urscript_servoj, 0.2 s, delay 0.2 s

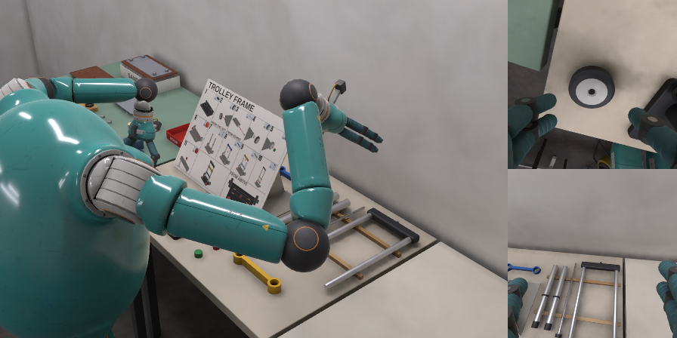R joints 51 64 -9 119 56 -88 128, 543 -297 1141, 77 8 -64, 11 -99 0, 126, tips 0 -75 146, 12 74 147, -12 74 147. L joints 41 66 -39 95 83 -96 136, 382 363 824, -24 -7 -97, 25 -97 1, 72, tips 0 45 145, 12 -44 147, -12 -44 147. Torso joints 484. Base. Camera -458 -1126 1823, 56 64 -52, 75 -66 -1
servoj([0.8846, 1.1205, -0.1602, 2.0737, 0.9707, -1.5412, 2.2382]) # right
rq_move(0) # right
set_thumb([0.000, -0.075, 0.146]) # right
set_index([0.012, 0.074, 0.147]) # right
set_middle([-0.012, 0.074, 0.147]) # right
servoj([0.7123, 1.1567, -0.6805, 1.6602, 1.4402, -1.6718, 2.3668]) # left
rq_move(110) # left
set_thumb([0.000, 0.045, 0.145]) # left
set_index([0.012, -0.044, 0.147]) # left
set_middle([-0.012, -0.044, 0.147]) # left
set_torso([0.484])
set_base([0.000, 0.000, 0.0000])

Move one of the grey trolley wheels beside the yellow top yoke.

servoj([0.6822, 1.1028, -0.7139, 1.5939, 1.3772, -1.6102, 2.3275]) # left
rq_move(109) # left
set_thumb([0.000, 0.046, 0.146]) # left
